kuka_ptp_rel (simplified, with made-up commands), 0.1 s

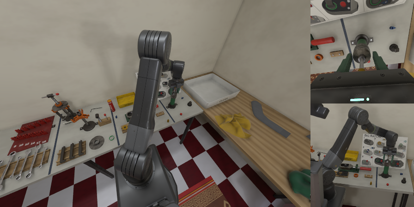R joints 40 45 71 0 64 141, 472 -417 163, 0 0 -100, -1 -100 0, 56. Torso joints 474. Camera -78 -31 719, 64 -25 -72, -36 -93 0

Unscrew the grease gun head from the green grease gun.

PTP_REL {A1 0.03, A2 0.05, A3 -0.06, A4 0.02, A5 0.03, A6 -0.03}
GRIP(36.0)
